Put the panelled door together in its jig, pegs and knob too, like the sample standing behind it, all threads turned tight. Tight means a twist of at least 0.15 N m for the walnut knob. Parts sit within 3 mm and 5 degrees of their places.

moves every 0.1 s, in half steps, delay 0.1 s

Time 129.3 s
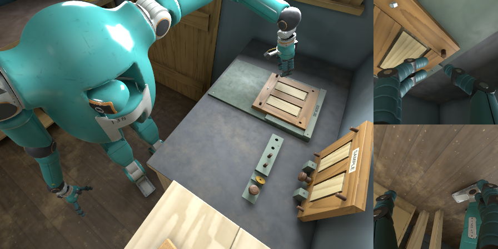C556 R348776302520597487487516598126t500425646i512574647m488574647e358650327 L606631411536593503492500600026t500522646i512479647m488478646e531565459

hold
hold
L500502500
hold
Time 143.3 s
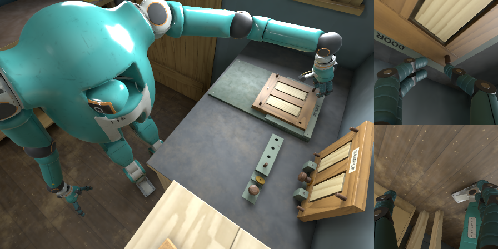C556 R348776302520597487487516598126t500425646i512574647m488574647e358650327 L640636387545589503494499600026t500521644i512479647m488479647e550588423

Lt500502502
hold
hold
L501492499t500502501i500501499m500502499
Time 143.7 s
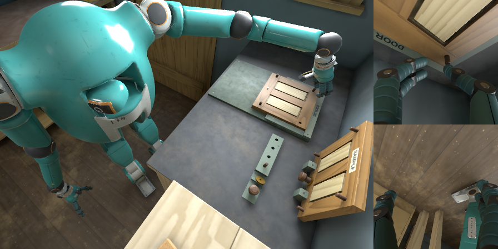C556 R347776302520597487487515598126t500425646i512574647m488574647e358650327 L640636387546589504494499600025t500521645i512479647m488479647e550588423

L496480493t500495499i500506498m500507498
L476468470493506502500t500484494i500514495m500514495
L451468446492510503500t500476489i500519493m500519493
L435480431490514505500t500502502i500498502m500498502
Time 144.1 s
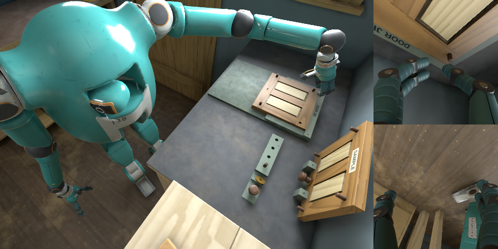C556 R348776301520597487487516598126t500425646i512574647m488574647e358650327 L636631382544590500497502600007t500512642i512488644m488488644e549586425

L429498423489516506500
L429506420489516506500
L428506419492516506500
L428506419492518506500
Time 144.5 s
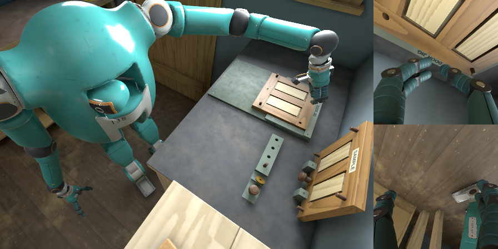C556 R348776301520597487487516598126t500425646i512574647m488574647e358650327 L623630368540591490507508599015t500516645i512484646m488485646e548588427

L428504419489518506500
L429504420489516506500
L429506420489516506500
L428506419490518505500
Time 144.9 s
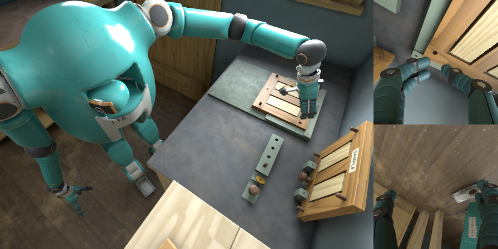C556 R348776302520597487487516598126t500425646i512574647m488574647e358650327 L605631348534591477520517597017t500518645i512483647m488483647e548593424

L428506419490518505500
L429504420490516505500
L429506420489516506500
L429506420490516507500
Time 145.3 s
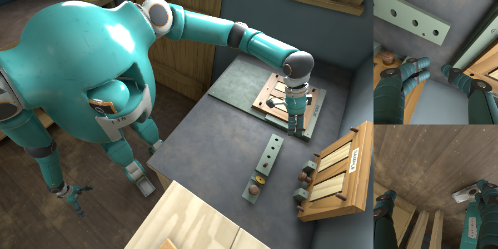C556 R348776302520597487487516598126t500425646i512574647m488574647e358650327 L591632332529590468530523592017t500518645i512483647m488483647e548597419

L429506420492516506500
L432514423492514503500
L440520430493510502500
L453524448
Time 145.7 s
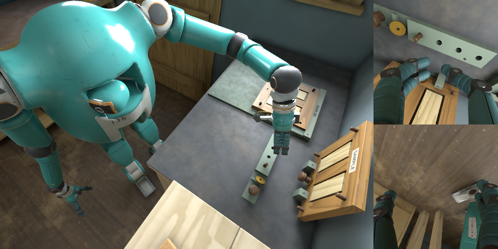C556 R348776302520597487487516598126t500425646i512574647m488574647e358650327 L575633315521589459540531587017t500518645i512483647m488483647e548602409

L468522464499502501500
L484514482
hold
hold
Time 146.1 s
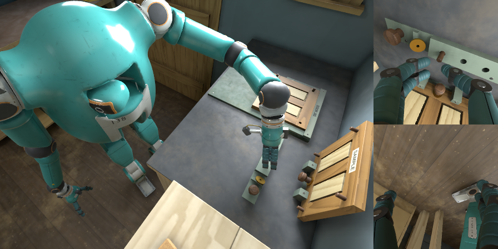C556 R348776302520597487487516598126t500425646i512574647m488574647e358650327 L567638307519588457541532585017t500518645i512483647m488483647e546606403

hold
hold
L501512501501500499500
L503522503501498496500
L501526501
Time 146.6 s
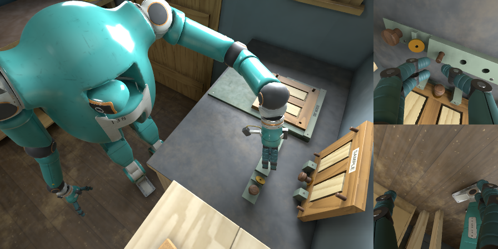C556 R348776302520597487487516598126t500425646i512574647m488574647e358650327 L568640307521588458541531586017t500518645i512483647m488483647e546607403

L500522500
L500514500
hold
hold
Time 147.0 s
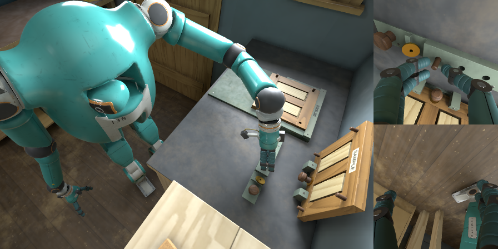C556 R348776302520597487487516598126t500425646i512574647m488574647e358650327 L568643307521588458541531586017t500517645i512483647m488483647e545608404

Lt500491500i500509500
Lt500487500
Lt500488500
hold
Li500508498
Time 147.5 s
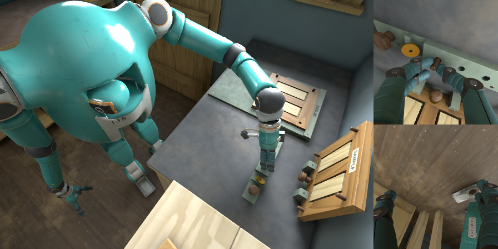C556 R348776302520597487487516598126t500425646i512574647m488574647e358650327 L568643307521588458541531586005t500508646i512488648m488483647e545608404

Li500512496
Li500516494
Li500518492
Li500519491
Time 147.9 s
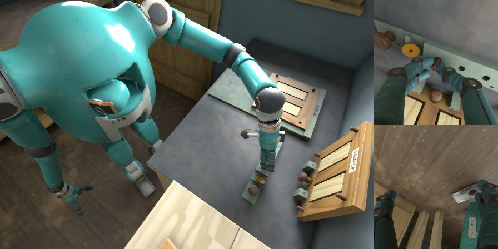C556 R348776302520597487487516598126t500425646i512574647m488574647e358650327 L568643307521588458541531586005t500509647i512490648m488483647e545608404

hold
hold
L500492500
L500484500
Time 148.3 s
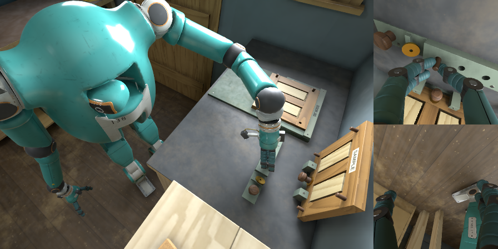C556 R348776302520597487487516598126t500425646i512574647m488574647e358650327 L568642307521588458541531586006t500511648i512492647m488483647e545608404

L500472500
L501466501
L513468512
L529476527500498500500
